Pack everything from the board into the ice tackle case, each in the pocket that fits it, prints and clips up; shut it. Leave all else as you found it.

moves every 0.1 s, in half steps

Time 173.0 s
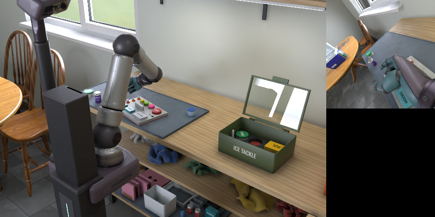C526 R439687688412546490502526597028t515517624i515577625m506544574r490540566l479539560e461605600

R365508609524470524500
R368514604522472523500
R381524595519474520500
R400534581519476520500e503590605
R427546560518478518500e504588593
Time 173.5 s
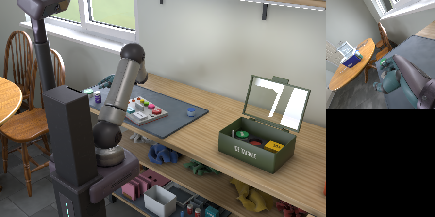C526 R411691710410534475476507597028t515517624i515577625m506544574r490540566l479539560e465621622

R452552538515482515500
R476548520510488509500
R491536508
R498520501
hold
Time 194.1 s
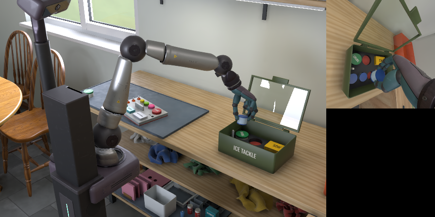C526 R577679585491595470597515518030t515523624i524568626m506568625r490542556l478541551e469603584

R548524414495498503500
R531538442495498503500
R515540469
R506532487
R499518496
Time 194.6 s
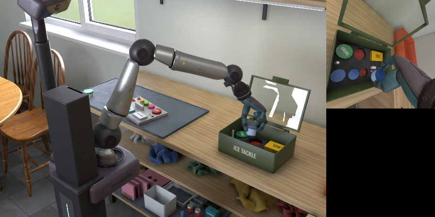C526 R583686576489594467597518518030t515523624i524568626m506568625r490542556l478541551e477606583

R498508499
hold
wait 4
R496498499
R496498501
hold
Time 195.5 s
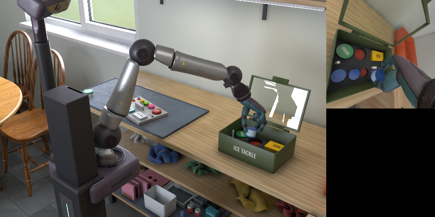C526 R583686576489594467597517518030t515523624i524568626m506568625r490542556l478541551e478606583

hold
hold
R501508498503500503500
R504520501505500504500
R504542501
R503556503
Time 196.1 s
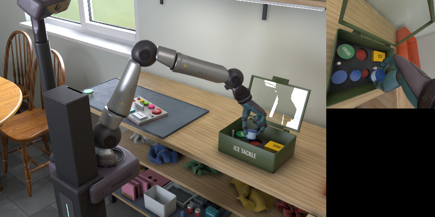C526 R583691576488594469597518518030t515523624i524568626m506568625r490542556l478541551e479607583

R498568499
R499568498
R497558497
R498544499
R498526499
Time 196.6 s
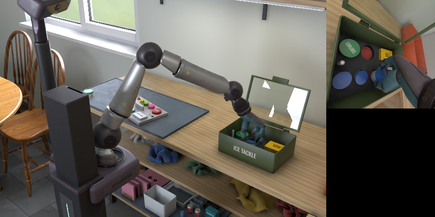C526 R583703576488594469597519519030t515523624i524568626m506568625r490542556l478541551e484610584

R498516499
R498512499
R498510499
R501508502
R505504506
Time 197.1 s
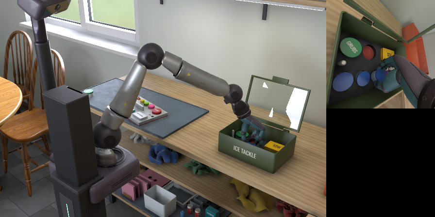C526 R584706577488594469597519518030t515523624i524568626m506568625r490542556l478541551e485611585

R503504505502500499500
R500504500506500495500
R493508494512500489500
R490510491518500482500
R488510490523500479500
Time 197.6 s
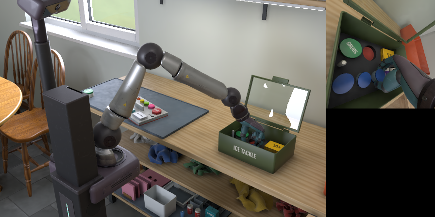C526 R584707576494597476597511520030t514523624i524568626m506568625r490542556l478541551e484610583

R489508488525500478500
R490504491519500485500t502512497m500497499r499501500
hold
hold
R498500499
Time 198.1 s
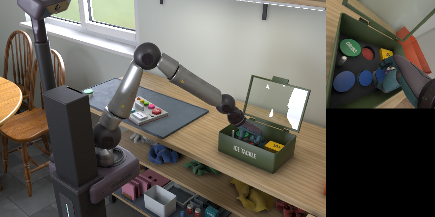C526 R583709576502599485598501520030t515523624i524569626m506569625r490543556l478541551e482607575

hold
hold
Rt501506499i499496499m500498499
R498500499t500501500i499500500m500499500
Rt500498500i500502500m500502500
R498498499t500496500i500504500m500504500
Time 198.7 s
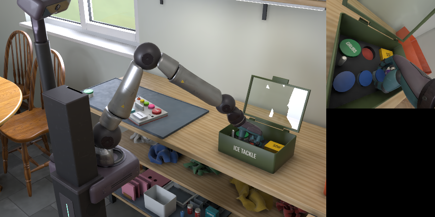C526 R583709576502599485598501520032t515522624i524569626m506569625r489543556l478541551e482607575

R498494499t500494500i500509500m500508500r500499502l500499501
R498486499t500494500i500509500r500498504l500499504
R498466499t500498500r500499503l500499503
R496446499t500496500i500505499m500505500r500499506l501499505
R491422504t501490500i500510499m500511500
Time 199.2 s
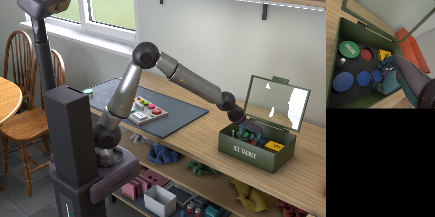C526 R583706576502599485598501520047t514516624i524579626m507577625r490541560l478540554e480606575

R480410513500498500500i500509500r500499505l500500503
R447416541502496501500l500500502
R412432568504494499500t500497500
R382456593506494500500r500500501
R366476603506494502500l501500501
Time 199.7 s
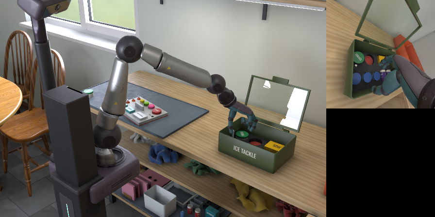C526 R571689585503599487597500523067t515506624i524588625m507587625r490540565l478540559e464600576

R363490608506494502500
R360498610506492502500
R360502610506492502500
R360504610506490502500
R363504608506490502500
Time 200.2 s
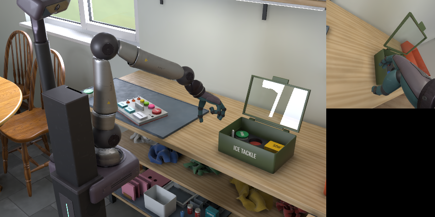C526 R543689608503600491596499528067t515506624i524588625m507587625r490540566l479540559e444596570

R363502608508490502500
R363502608508490502500
R360502610508490502500
R360504610508490502500
R363504608510490503500
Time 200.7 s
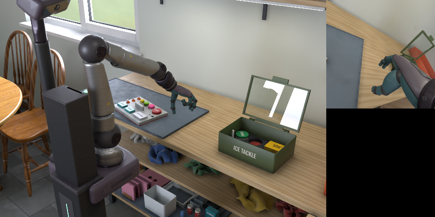C526 R514689632503600496594498535067t515506624i524588625m507587625r490540566l479540559e436596562

R363504608509490505500
R363502608509490505500
R362502610508490502500
R362502610508490502500
R363504608508488502500
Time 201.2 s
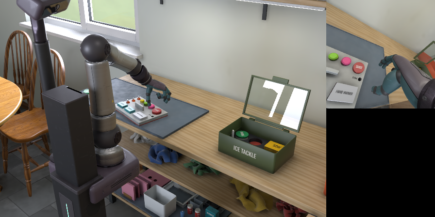C526 R486690655502600502591497541067t515506624i524588625m507587625r490540566l479540559e439596566

R363504608510488503500
R363504608510488503500
R363502608510490503500
R363502608508490502500
R361502608508490502500
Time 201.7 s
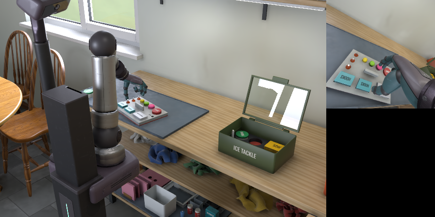C526 R460691676500600507588496548067t515506624i524588625m507587625r490540566l479540559e443597581

R361502608508490502500
R363504606508490502500
R363502606508490502500
R363502606508490500500
R363502608508490500500e462558612
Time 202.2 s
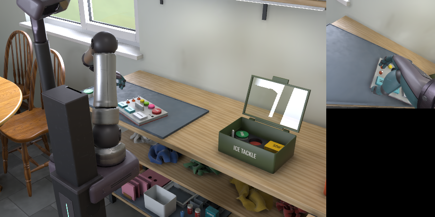C526 R429691701499599512584494554067t515506624i524588625m507587625r490540566l479540559e440604604

R363504608508492502500
R363508606508492502500
R368512604
R377522594506494502500
R395532582506494502500
